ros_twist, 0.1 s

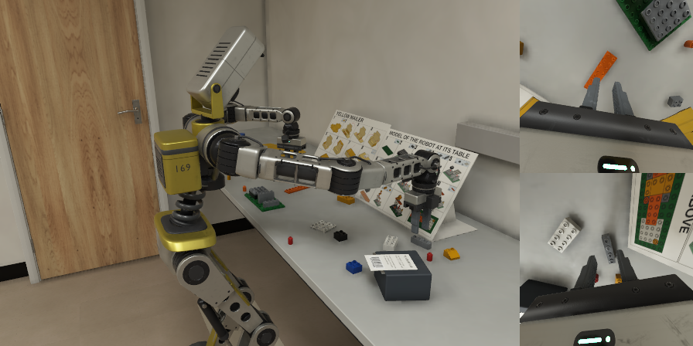R 575 -376 62, 0 0 -100, 99 16 0, 36. L 441 231 112, 0 0 -100, -56 83 0, 24. Base. Camera -290 -1291 644, 34 89 -32, 93 -37 -4

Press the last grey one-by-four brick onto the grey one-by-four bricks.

right_twist: {linear: {x: 0.020, y: -0.004, z: -0.112}, angular: {x: 0.00, y: 0.00, z: 0.04}}
right_gripper: {position: 0.036}
left_twist: {linear: {x: 0.000, y: 0.000, z: 0.000}, angular: {x: 0.00, y: 0.00, z: 0.00}}
left_gripper: {position: 0.024}
cmd_vel: {linear: {x: 0.000, y: 0.000}, angular: {z: 0.00}}
